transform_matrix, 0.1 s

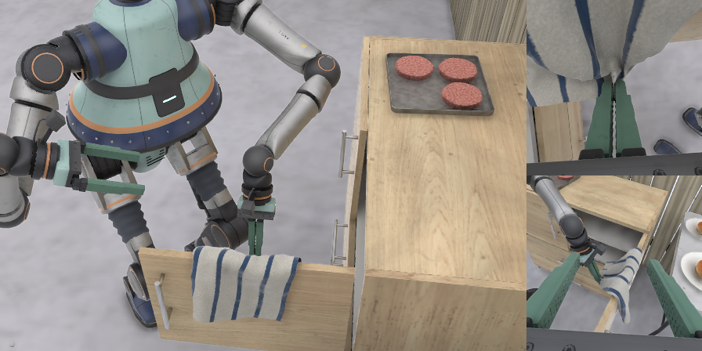R 415 -219 1054, 37 84 -41, 92 -39 2, 80. L 466 -2 702, 28 -28 -92, -71 -70 0, 2. Camera 1186 -494 1800, -58 42 -70, 60 80 -2
right matrix: 0.143 0.919 0.366 0.415 0.385 -0.393 0.835 -0.219 0.912 0.022 -0.410 1.054; gripper: 0.080
left matrix: 0.645 -0.710 0.281 0.466 -0.653 -0.704 -0.279 -0.002 0.396 -0.003 -0.918 0.702; gripper: 0.002

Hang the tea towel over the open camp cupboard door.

right matrix: 0.142 0.920 0.366 0.415 0.385 -0.392 0.836 -0.219 0.912 0.022 -0.410 1.054
left matrix: 0.641 -0.710 0.292 0.476 -0.652 -0.704 -0.282 -0.012 0.406 -0.010 -0.914 0.685
